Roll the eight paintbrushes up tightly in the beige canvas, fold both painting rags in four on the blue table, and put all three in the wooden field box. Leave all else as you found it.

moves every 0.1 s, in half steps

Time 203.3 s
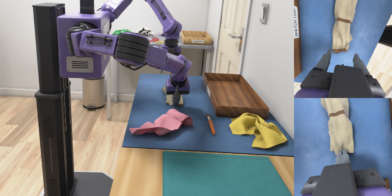C519 R535617574502588547600495505002e489540482 L531597628499599490400499501070e486495686

hold
hold
hold
R500494500
R500488500497500500500
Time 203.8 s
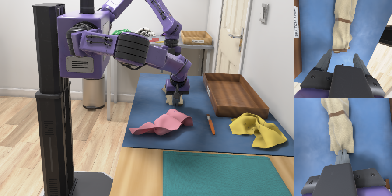C519 R535617574502588547600495505002e489540483 L531597628499599490400499501070e486495686

R500478500
R498468501494500500500
R501462502493500501500
R504458502493502501500
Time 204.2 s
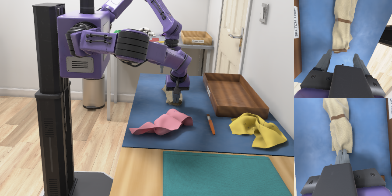C519 R535613574502589545600495505002e489537483 L531597628499599490400499501070e486495686

R507460502491502502500e505484506
R511460504491502502500e507484508
R515462502491502502500e512478516
R518464503491502502500e513476518
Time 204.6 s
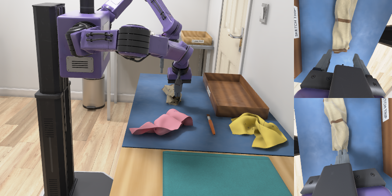C519 R536605575502592540600496504002e491534485 L531597628499599490400499501070e486494685

R524464503490502501500
R527466503490502501500
R530472503490502501500
R530478501490502501500
